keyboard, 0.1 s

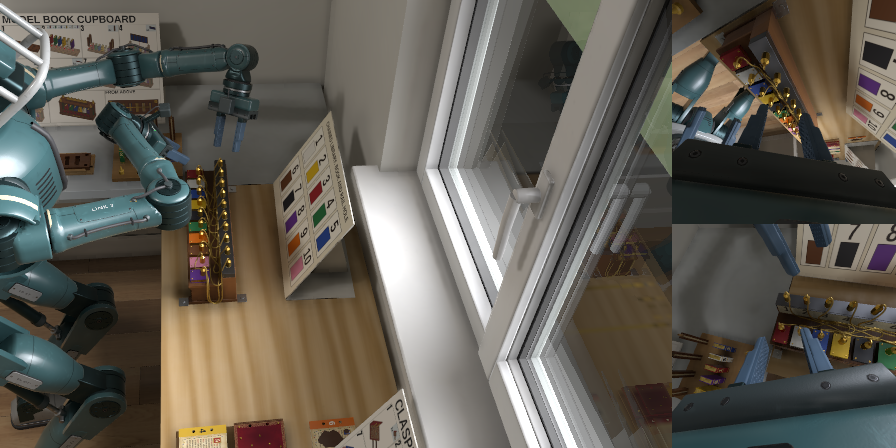R -279 1183 1436, 57 72 39, 56 1 -83, 43. L -165 1161 1454, -14 86 -48, 89 -10 -43, 41. Base. Camera 1349, 6 69 72, 100 -8 0

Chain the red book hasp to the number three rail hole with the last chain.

R> a1 r9 s17 k1 j1 z24 L> a1 r8 w9 i3 e5 l4 z25
